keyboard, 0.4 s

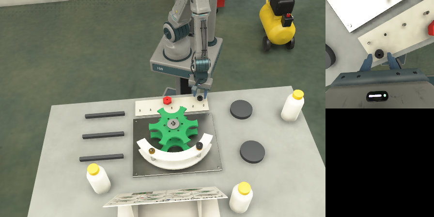R 112 1227 1028, 0 100 0, -95 0 32, 44. Base. Camera 1259, -5 79 61, 100 7 0

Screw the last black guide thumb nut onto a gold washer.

> f16
